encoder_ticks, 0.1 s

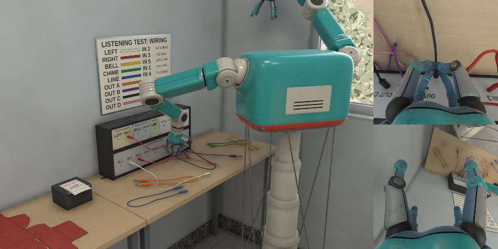R joints 136 27 -87 28 124 -115 -62, 480 -90 1487, 14 10 -98, -17 98 7, 126, tips 0 -73 123, 72 0 123, 0 72 123, -72 0 123. L joints 29 75 -67 110 50 -58 46, 349 432 819, 16 11 -98, -98 13 -14, 7, tips 0 7 120, 7 0 121, 0 -14 123, -15 0 123. Torso joints 549. Base. Camera -1316 776 1485, 93 -23 -29, -24 -97 -1
3592,2357,1054,2367,3456,743,1343,126,0,-73,123,72,0,123,0,72,123,-72,0,123,2374,2898,1291,3297,2614,1386,2576,7,0,7,120,7,0,121,0,-14,123,-15,0,123,549,0,0,2048

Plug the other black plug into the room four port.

3592,2358,1054,2369,3456,743,1344,126,0,-73,123,72,0,123,0,72,123,-72,0,123,2387,2913,1302,3353,2622,1347,2601,0,0,-9,110,-16,0,103,0,15,102,15,0,102,549,0,0,2048
